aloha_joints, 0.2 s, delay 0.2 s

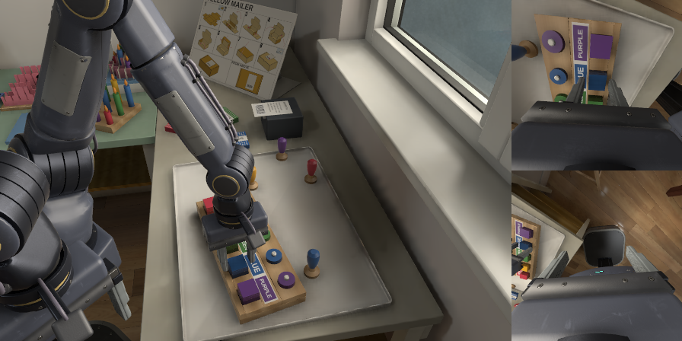R joints -58 35 -19 92 -5 68 43, 374 56 251, 0 0 -100, 0 -100 0, 110. L joints -5 25 -41 122 -1 27 -60, 331 366 65, 0 0 -100, -49 -87 0, 44. Torso joints 484. Base. Camera 680 20 688, -50 59 -63, 77 64 -2
[-0.094, 0.444, -0.718, 2.133, -0.016, 0.475, -1.050, 0.40, -1.018, 0.606, -0.336, 1.611, -0.079, 1.187, 0.754, 1.00, 0.484, 0.000, 0.000, 0.000]

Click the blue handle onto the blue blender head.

[-0.111, 0.419, -0.760, 1.941, -0.004, 0.692, -0.972, 0.33, -1.017, 0.608, -0.336, 1.610, -0.078, 1.187, 0.753, 1.00, 0.484, 0.000, 0.000, 0.000]
